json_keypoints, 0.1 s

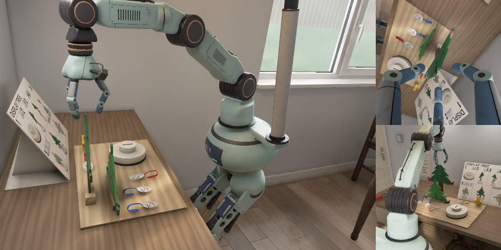R 601 179 1089, 0 1 -100, 100 -4 0, 62, tips 0 -39 147, 34 20 147, -34 20 147. Base. Camera 666 949 1372, -42 -82 -39, -90 42 9
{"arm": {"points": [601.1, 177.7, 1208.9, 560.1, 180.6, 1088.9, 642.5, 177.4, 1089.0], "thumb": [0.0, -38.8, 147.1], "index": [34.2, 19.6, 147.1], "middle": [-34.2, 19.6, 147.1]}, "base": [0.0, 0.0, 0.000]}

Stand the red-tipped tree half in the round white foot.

{"arm": {"points": [601.6, 179.0, 1182.1, 572.0, 180.3, 1061.7, 634.2, 177.9, 1062.5], "thumb": [0.0, -26.0, 147.0], "index": [23.3, 13.6, 147.0], "middle": [-23.3, 13.6, 147.0]}, "base": [0.0, -0.2, 0.000]}
